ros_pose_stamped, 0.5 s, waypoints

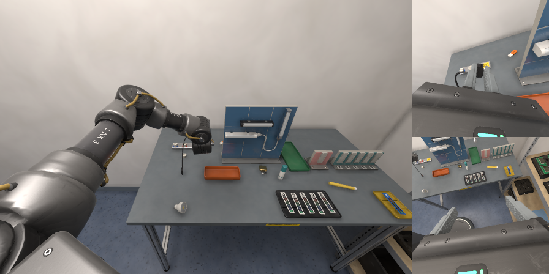R 297 -397 578, 65 19 -73, 39 -91 11, 110. L 732 373 238, 78 46 -43, 23 -85 -48, 17. Base. Head 26 37. Camera 128 39 743, 72 36 -60, 45 -90 0
right_pose: {position: {x: 0.2970, y: -0.3970, z: 0.5784}, orientation: {x: -0.907, y: -0.207, z: -0.366, w: 0.023}}
right_gripper: {position: 0.1100}
left_pose: {position: {x: 0.7321, y: 0.3730, z: 0.2380}, orientation: {x: -0.847, y: 0.011, z: -0.454, w: 0.277}}
left_gripper: {position: 0.0169}
base: {forward: 0.0000, left: 0.0000, turn_left: 0.000}
head: {pan: 0.462, tilt: 0.642}

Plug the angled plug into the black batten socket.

right_pose: {position: {x: 0.2970, y: -0.3969, z: 0.5784}, orientation: {x: -0.907, y: -0.207, z: -0.366, w: 0.022}}
left_pose: {position: {x: 0.7371, y: 0.3483, z: 0.3082}, orientation: {x: -0.746, y: 0.272, z: -0.508, w: 0.334}}
left_gripper: {position: 0.0000}
